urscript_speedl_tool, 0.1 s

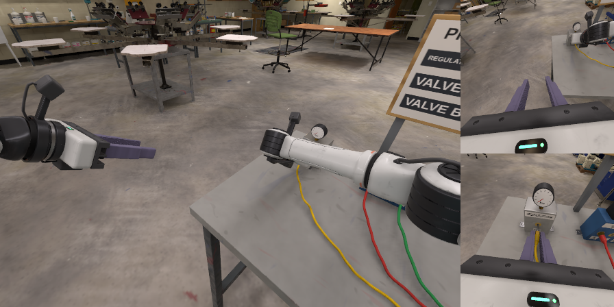R 251 431 556, 56 60 57, 71 0 -70, 13. L -206 281 395, 46 57 68, 83 0 -56, 45. Base. Camera 490, 0 60 80, 100 0 0

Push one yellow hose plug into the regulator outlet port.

speedl(in_tool([0.045, -0.002, 0.051, 0.00, 0.00, 0.00]), a=5) # right
rq_move(255) # right
speedl(in_tool([0.000, 0.000, 0.000, 0.00, 0.00, 0.00]), a=5) # left
rq_move(166) # left
set_base([0.000, 0.000, 0.00])
